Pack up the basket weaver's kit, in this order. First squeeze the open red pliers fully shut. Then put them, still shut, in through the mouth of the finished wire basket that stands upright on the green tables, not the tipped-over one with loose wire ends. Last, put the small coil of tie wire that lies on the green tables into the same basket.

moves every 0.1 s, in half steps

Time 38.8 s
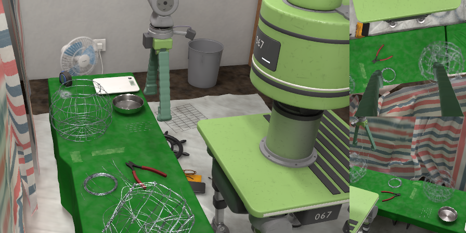C530 R498671553500600500530500405140e518494557

hold
R500506500
R500516500e500516500
R500526500e502526501
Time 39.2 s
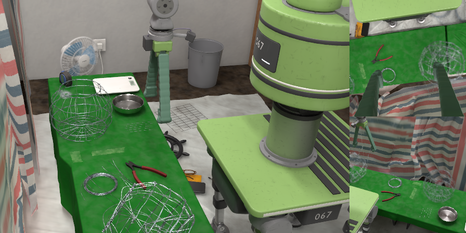C530 R498674553500600500530500405140e518496557

R500526500e502526501
R498514499e502514501
hold
R500500500
hold
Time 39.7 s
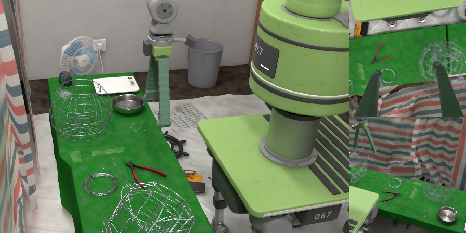C530 R498676552500600500530500405140e518499557

hold
R499522513501508498491
R497544527500516496500
R497566538500524496500
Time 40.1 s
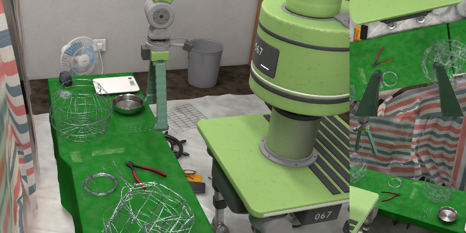C530 R498683556502600500522500402139e515504559

R496580547500530496500
R496588552502532497500
R495590553502532497500
R496588552503534499500
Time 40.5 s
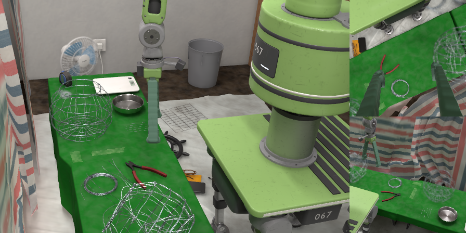C530 R497702567507600500497500400131e507521567

R497588554503534499500
R495590553502534501500
R495590553502532501500
R495590553502532504500
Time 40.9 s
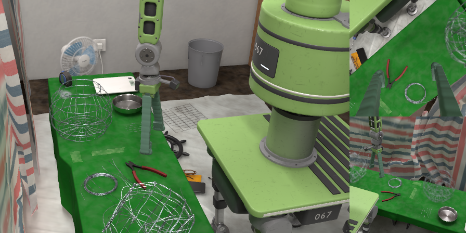C530 R496722579508600499472501404131e502541578

R495588553502534504500
R496588552502534504500
R496590552503532507500
R495592549503532507500
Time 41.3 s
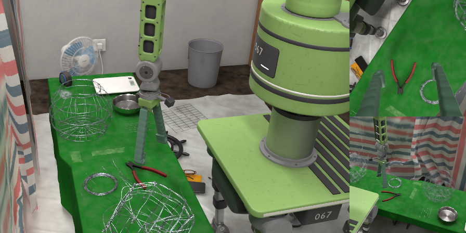C530 R495742590506600499449502414131e502561589

R496592545503530507500
R496588533503526507500
R499582521503522507500
R498566511503516507500
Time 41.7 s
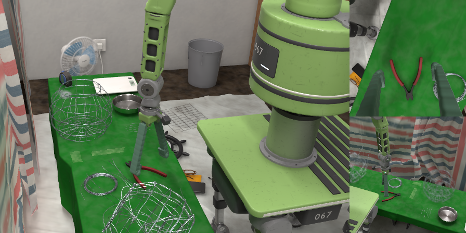C530 R495760597503600499433501425131e507580595

R500548504503510507500
R499524502
hold
hold
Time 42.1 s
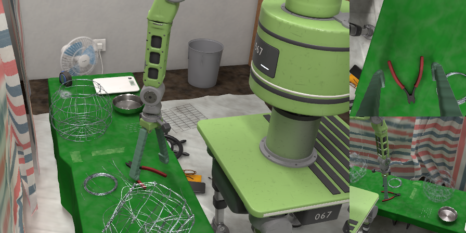C530 R494765597500600500431500427131e509587594

hold
R500516500
R503530499
R503538499
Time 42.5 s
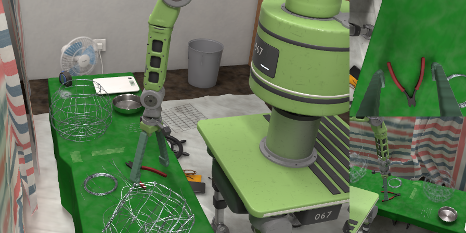C530 R495769597501600500431500427131e510590594

R500536500
R502534501
R503528499499500502487
R501516498
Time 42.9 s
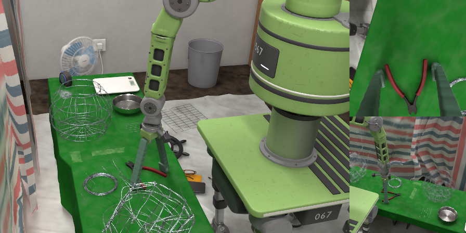C530 R495776597501600500431500427131e513598594

R501504498502500501475
R501498498
R503496499500500500462
R503496499
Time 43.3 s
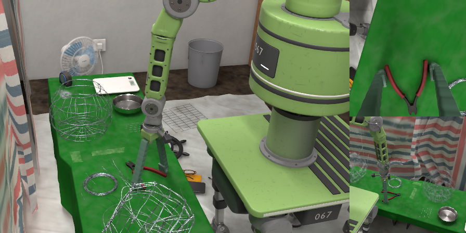C530 R495776597500600500431500427118e513598593

R501496498500500500460
R501498498500500500467
R501498498500500500464
R502498497
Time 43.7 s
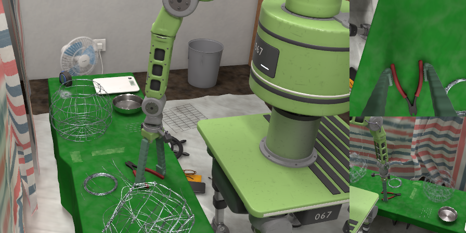C530 R496775596500600500431500427083e513597593

R502500497500500500490
R503500499500500500477
R506502499500500500473
hold
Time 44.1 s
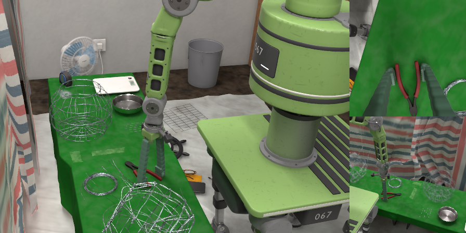C530 R496775596500600500431500427072e512597593

R504500498500500500460
R504500498500500500460
R503502499500500500460
R501502498500500500490
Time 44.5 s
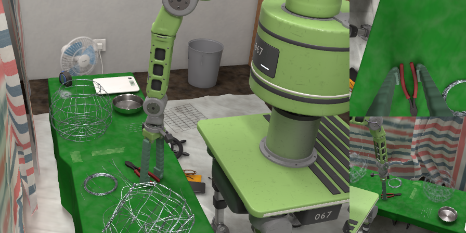C530 R497774596500600500431500427047e512596593

R501502498500500500460
R501502498500500500490
R500502500500500500490
R500502500500500500490
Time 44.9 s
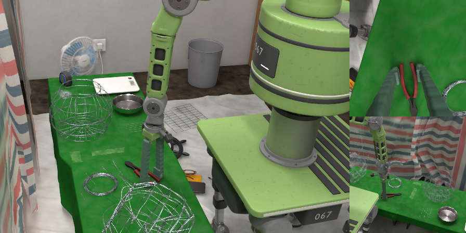C530 R497774596500600500431500427046e512596593

hold
hold
hold
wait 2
R500482500
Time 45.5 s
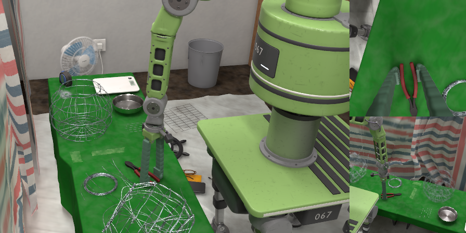C530 R497774595500600500431500427046e512596593

R500458500
R497436501499498497500
R498424503499494494500
R494408506499492494500
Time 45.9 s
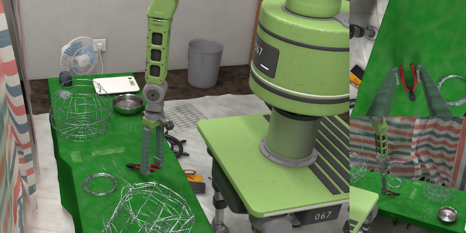C530 R496760596501600500434501425046e507583594

R492396509499492494500
R485394517499492494500
R474400526499492497500
R462410542500494500500
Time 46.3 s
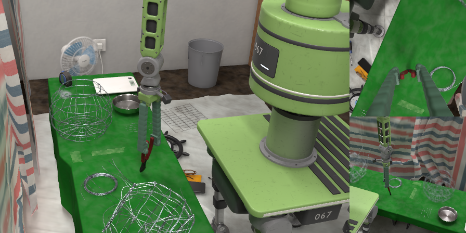C530 R492737600502600500438501421046e504561597

R453420553501498503500
R443432561502500508500
R438438565504498509500
R438442570504498509500
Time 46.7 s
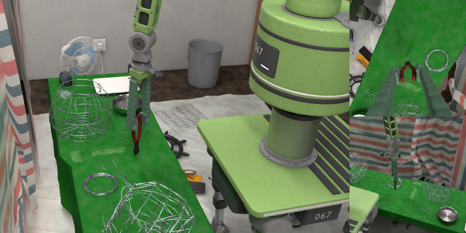C530 R479722614497600501439499421045e506548605

R438442570505498510500
R438442570504498512500
R436440568506498513500
R436440568507498511500
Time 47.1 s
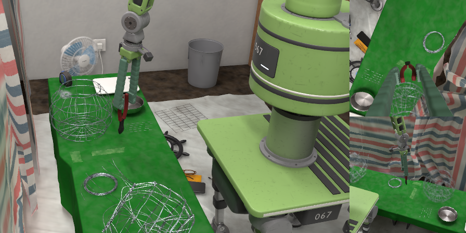C530 R466710629488599504441496420045e509539612

R438440570507496511500
R438442570507496511500
R438442570509496513500
R437440567509496513500
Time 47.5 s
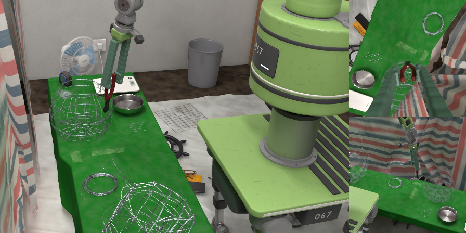C530 R452697644480598509444496418045e512533617

R436440568510496511500
R437442571510494511500
R435446570510494514500
R433454574510496514500
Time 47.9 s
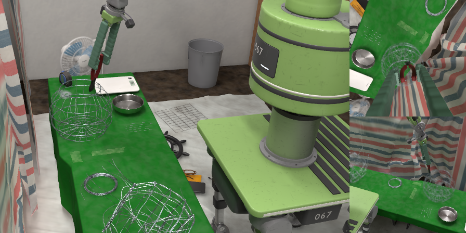C530 R438685660472595514447497415045e514530621

R431466577511494512500
R433484574511494512500
R441496567511496512500
R454504551510496511500
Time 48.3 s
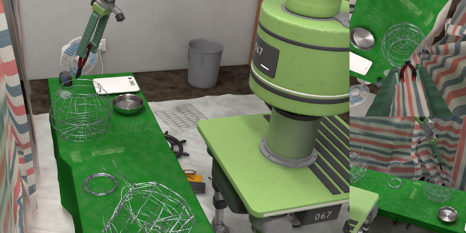C530 R425682675465592519451499413045e515538625

R466506535508498510500
R484504518
hold
R500500500
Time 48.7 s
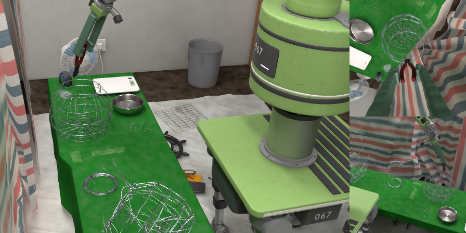C530 R422683678462590522451500413045e515543626

hold
R500504500
R505520496502500504500
R510542495505500508500
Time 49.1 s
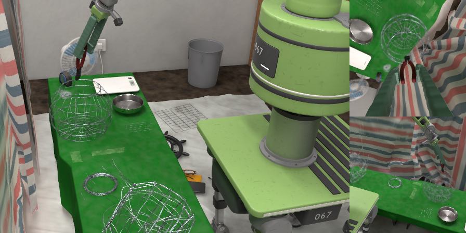C530 R422686678460589522451500413045e515544626

R517566492508500514500
R521580489508500517500
R522586488510500518500
R521586489512500519500
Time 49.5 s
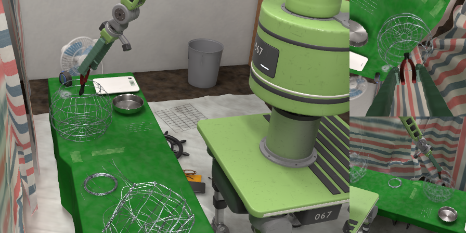C530 R426704676450582528451500413045e514553626

R517586492512500519500
R511582493510500518500
R500570500508500514500
R487558506
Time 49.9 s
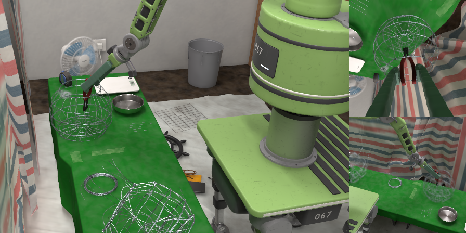C530 R427720675441574533451500413045e516572625

R474550515
R468544518
R465540518
R468538518502500504500
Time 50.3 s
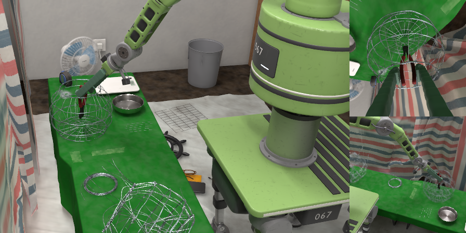C530 R420730679442574533451500413045e521591623

R482530510
R500522500501500506500
R514512492502500504500
R522508488
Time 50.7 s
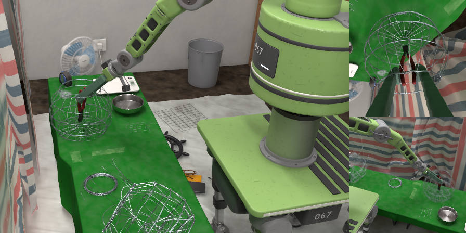C530 R421735678439572534451500413045e524601621

R519508488499500497500
R517516492496500495500
R522520488493500489500
R528520485492500483500
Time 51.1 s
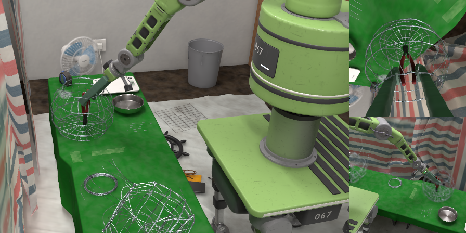C530 R425737676444577531451500413045e523597622

R525518487492500483500
R519522488491500485513
R511518493
R504506498
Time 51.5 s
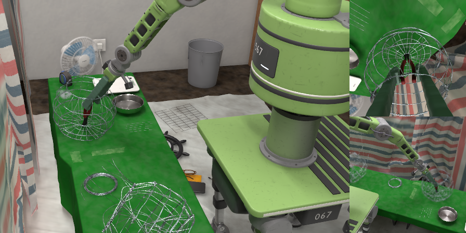C530 R428740674451583527451500413044e523598622

hold
hold
hold
hold
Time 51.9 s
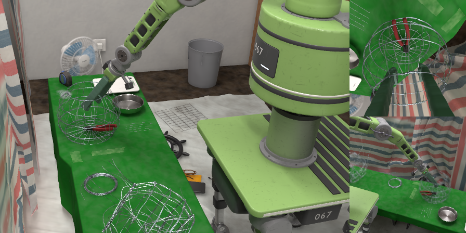C530 R428740674451583527451500413058e523598622

hold
hold
hold
R500486500
R501472498
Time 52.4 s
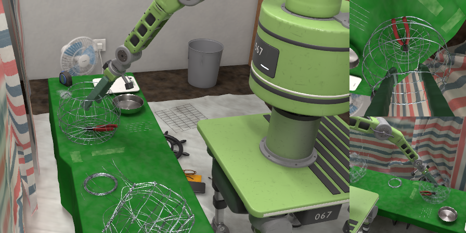C530 R428739674451583527451500413058e523596622

R508460495499500497500
R521456489
R531444484
R540434478498500496500
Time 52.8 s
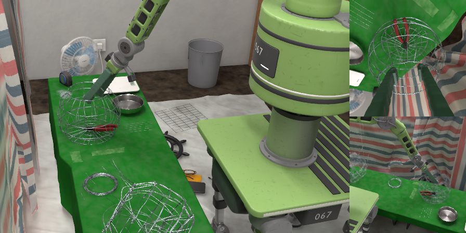C530 R432729672451583528451500413058e517578625

R542432474498498496500
R540436466
R537454445497496493500
R531474425495492490500
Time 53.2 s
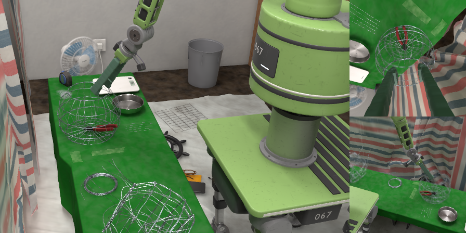C530 R441716664452584526453500412058e514557625

R524496409492488486500
R519510401492486483500
R515520396492486483500
R515528396492486483460
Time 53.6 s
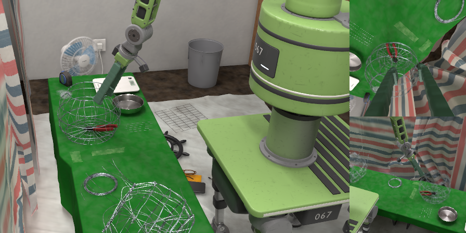C530 R445717643460590517461500408058e509552616

R515538401493486484460
R514546405493486484460
R514552410493486484500
R515556412494486487500
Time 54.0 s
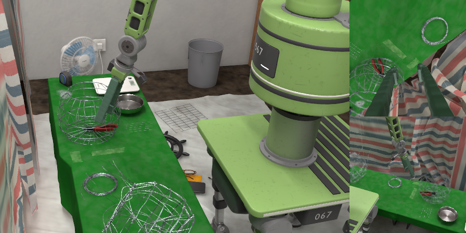C530 R449726623469595510471500404053e506557605

R513558411496484488460
R513560411497484489460
R512560413497486489464
R515562412498486492500
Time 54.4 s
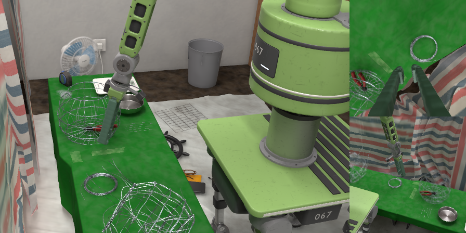C530 R452739604477597504482500402018e504568594

R514564414498486492500
R512568420498486492500
R507572440499488494500
R506574461
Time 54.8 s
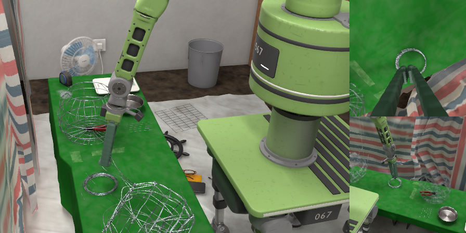C530 R454754588484599502492501400000e506584584

R503562480499496502500
R501546494
R499524497
hold
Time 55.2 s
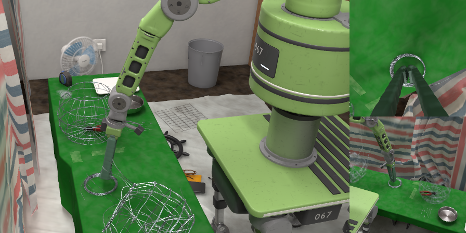C530 R454765586483599501494500400000e511596582

R500500500
hold
R500504500
R500518500
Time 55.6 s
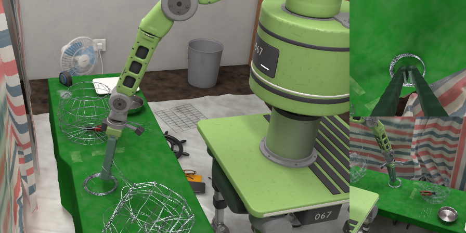C530 R454765586483599501494500400000e511596582

R503534499
R503540499
R504536500
R514522500
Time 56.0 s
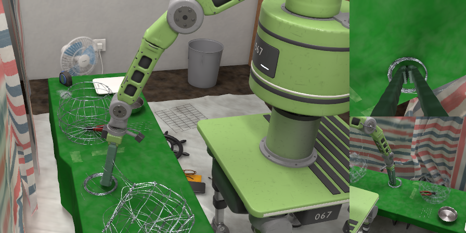C530 R455772586483599501494500400000e516607581

R529508499500500500500
R544500497499500497500
R556500497
R554502496500500496500
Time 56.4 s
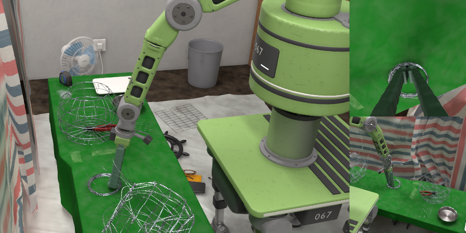C530 R464773585484599501494500400000e514602582

R542500498500498496500
R520490498501486494500
R506478499503472495500
R497472501505464496500
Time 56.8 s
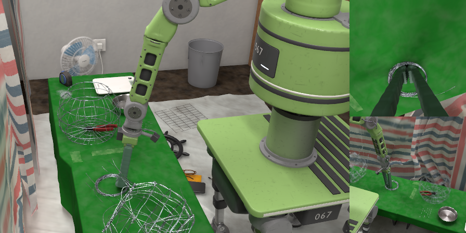C530 R469771585486599501504502400000e511597582

R497472501507464497500
R496474500507464497500
R492476497505464496500
R493480496505464496500
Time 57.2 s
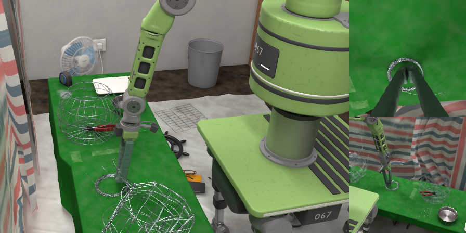C530 R468765585487599502532505405000e509592581

R493484493506464499525
R491486492506464499500
R489488491506464499500
R487492487504466500500
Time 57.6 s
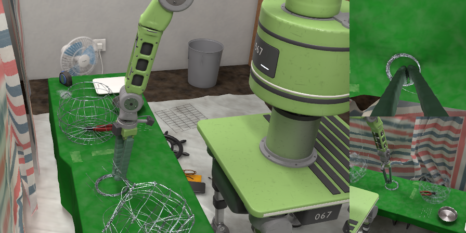C530 R466762583488599502556509418000e508589580

R486494484506466501500
R483496485506464501500
R483498482506464501500
R483500482505464503500
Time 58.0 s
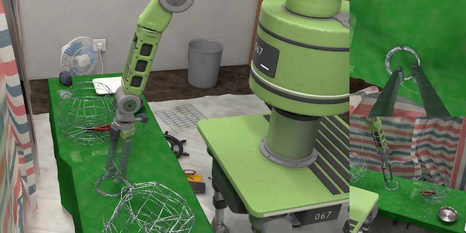C530 R463761579486599503576513436025e508589576

R483502482505464503500
R484500480506464501500
R484500480506464501500
R485500483506466501500
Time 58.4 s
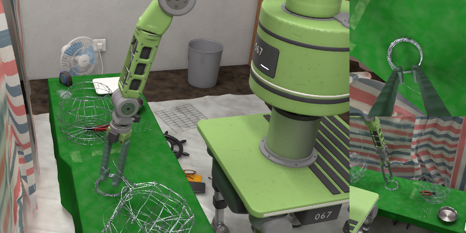C530 R459761575484599504590516460025e508590573

R485502483505466503500
R483500482505464503500
R484500480506464501500
R484500480508464503500
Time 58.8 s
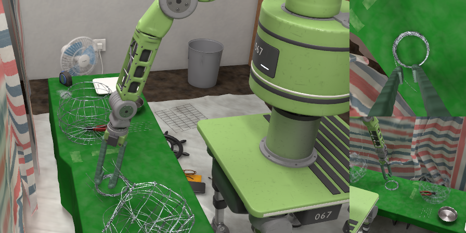C530 R456761571482598503597518486025e509591570

R483500482508466503500
R481500481508466503500
R481500481507464504500
R481500481507464504500
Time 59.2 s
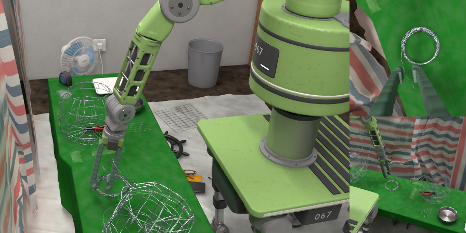C530 R452761567479598504597521514025e509593567

R485500483508468503500
R492500490504480500500
hold
hold
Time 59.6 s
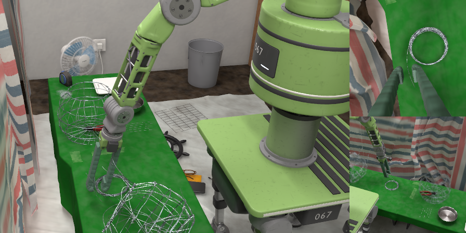C530 R450761565477597504593520529025e510593566

hold
R498508496506490499500
R496516495510480495500
R496524495511478493500
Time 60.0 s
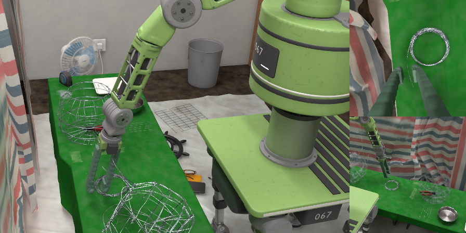C530 R450763564479598506591518537025e511597565

R494530499508484495500
R494532501504492498500
R494528501
R496516500
